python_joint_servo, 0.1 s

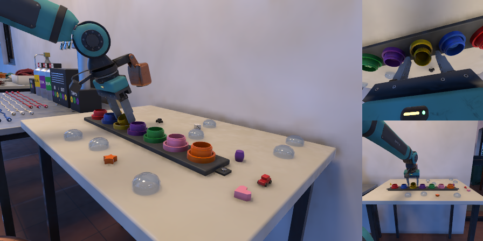R joints 31 -20 130 8 49 -21, 461 -211 44, 37 -10 -92, 24 97 0, 62. Camera 0 -680 191, 84 50 -23, 52 -86 4
arm.servo_j([0.539, -0.355, 2.269, 0.148, 0.849, -0.370])
arm.gripper.move(0.062)

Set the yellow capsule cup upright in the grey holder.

arm.servo_j([0.546, -0.354, 2.269, 0.161, 0.851, -0.382])
arm.gripper.move(0.040)
